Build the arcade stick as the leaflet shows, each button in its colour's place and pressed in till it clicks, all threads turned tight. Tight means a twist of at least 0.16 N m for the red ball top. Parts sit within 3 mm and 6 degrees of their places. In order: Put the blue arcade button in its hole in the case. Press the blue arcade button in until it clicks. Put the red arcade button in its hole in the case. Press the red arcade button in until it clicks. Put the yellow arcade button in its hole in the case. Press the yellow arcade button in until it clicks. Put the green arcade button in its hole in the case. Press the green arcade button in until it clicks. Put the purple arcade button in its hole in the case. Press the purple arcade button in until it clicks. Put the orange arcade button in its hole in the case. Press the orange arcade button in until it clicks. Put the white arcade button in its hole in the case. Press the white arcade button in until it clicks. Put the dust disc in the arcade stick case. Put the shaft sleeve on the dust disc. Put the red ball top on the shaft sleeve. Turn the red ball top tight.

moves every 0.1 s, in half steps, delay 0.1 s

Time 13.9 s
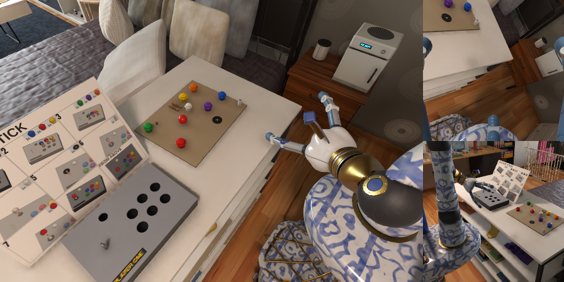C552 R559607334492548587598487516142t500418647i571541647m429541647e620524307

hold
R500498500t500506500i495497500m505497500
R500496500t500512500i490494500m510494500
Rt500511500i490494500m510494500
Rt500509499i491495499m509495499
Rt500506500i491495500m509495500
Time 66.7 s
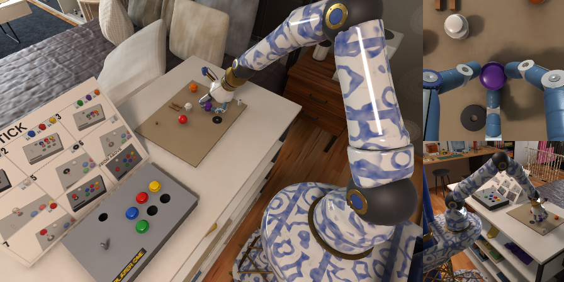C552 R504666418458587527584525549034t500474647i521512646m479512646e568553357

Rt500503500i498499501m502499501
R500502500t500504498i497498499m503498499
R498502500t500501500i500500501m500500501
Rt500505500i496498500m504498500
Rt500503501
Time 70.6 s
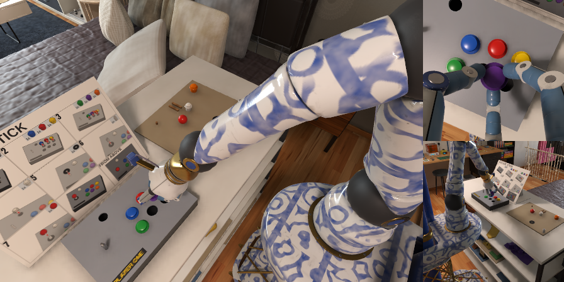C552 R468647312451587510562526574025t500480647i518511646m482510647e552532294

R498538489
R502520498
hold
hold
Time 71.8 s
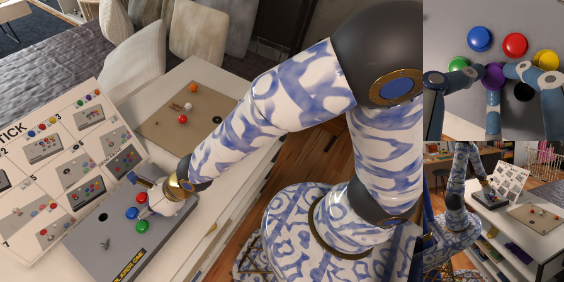C552 R467657309451587508560527575025t500480647i518511646m482510647e544536297

hold
Ri493498497m507496496
hold
Rt500505498i494498498m505497498
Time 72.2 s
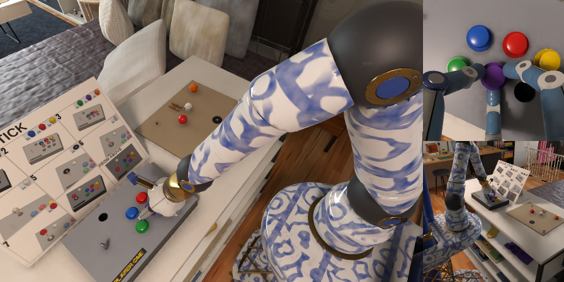C552 R467658309451587508560527575025t500480647i519510646m482510646e544536297

Rt500501500i498499500m502499500
R500498500t500499500i501500500m500500501
Rt500499500m499501500
Rt500498500i501501500m498501500
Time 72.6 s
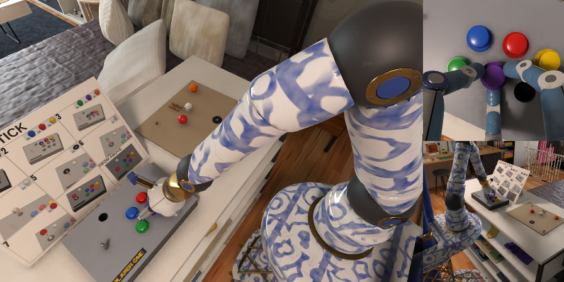C552 R467658309451587508560527575027t500479647i520511647m482510647e544536297

Rt500498500i502502500m497501500
R500498500t500494499i505503499m494503500
Rt500493499i506504499m492505500
R502496500i503502500m491505500
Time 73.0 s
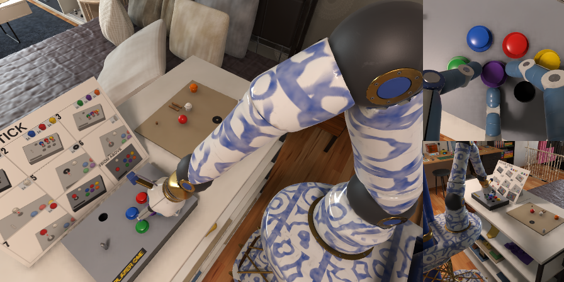C552 R467657309451587508560527575034t500475647i523513646m479512646e544536297

R504490503t500498500m492505501
R503480505
R491466506m499501501
R477460506m503499500
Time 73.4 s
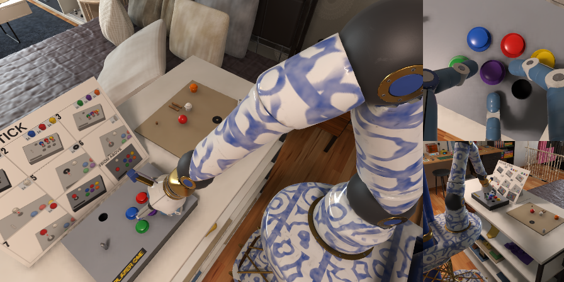C552 R467654309451587508560527575045t500471646i525514646m471516647e546535297

R467478504m504498500
R469504504
R481520505
R493524503500500500500
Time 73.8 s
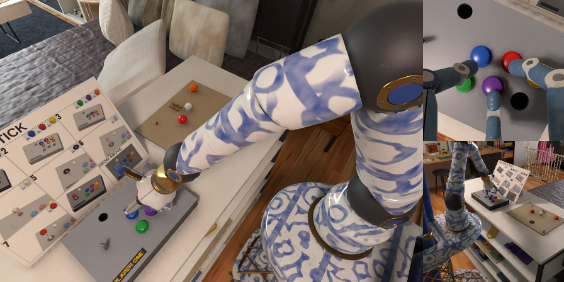C552 R461652310451587508561527575042t500471647i525514646m475515647e545535295

R500524500
R502522498
R500518500m496502502
Rm493504503
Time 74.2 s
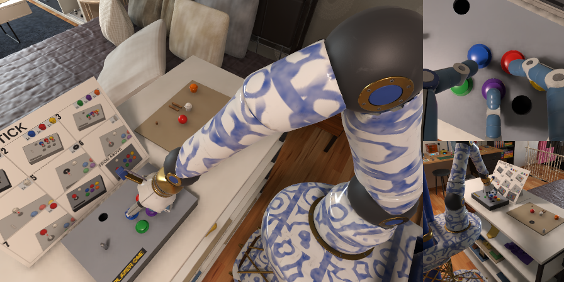C552 R462655310452587508561527575037t500471647i525514646m481511643e542537296

Rm491505505
Rm489507505
R496506501m488507506
R496488501m487508506
R497468508m486509506
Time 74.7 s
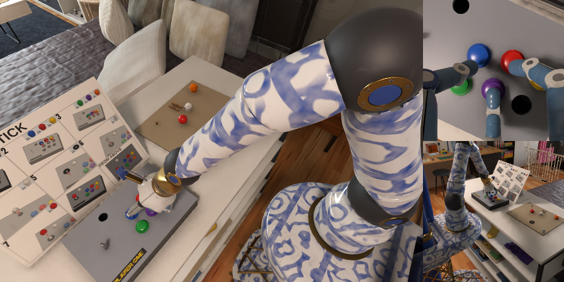C552 R462655310452587508561527575037t500471647i525514646m480511644e542537296

R506448532502506502500m488508504
R516440560501512504500m498502500e545476512
R519458585501516504500m505497498e533482528
R522480602502518502500m507496497e518492534
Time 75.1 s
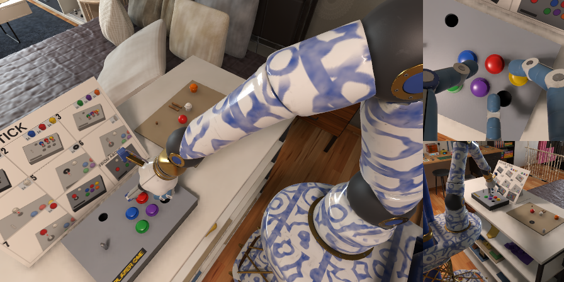C552 R463645319450586511564528572047t500471647i525514646m469519649e549534297

R524492606504520503500e510498536
R525494608504520503500e507500538
R525496608503520505500m501499500
R525496608503520505500
